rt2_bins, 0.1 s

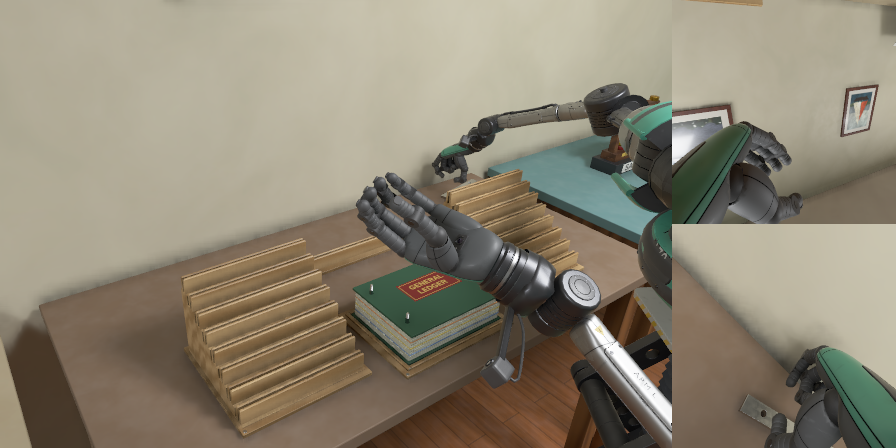R 326 -799 39, -1 0 -100, 75 -66 -1, 20, tips 17 23 107, 17 72 108, 6 44 75, -10 40 66, -21 39 60. L 561 234 468, 65 23 73, -62 71 33, 34, tips 15 -22 125, 21 -71 125, 4 -72 126, -13 -72 121, -28 -74 110. Base. Camera 586 769 738, 4 -88 -48, -100 -6 2

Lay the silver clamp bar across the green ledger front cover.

0 128 128 128 128 128 128 202 128 128 128 128 128 128 128 128 128 128 128 128 128 128 128 128 128 128 128 128 128 165 128 128 128 128 128 128 128 128 128 128 128 128 128 128 128 120 122 128
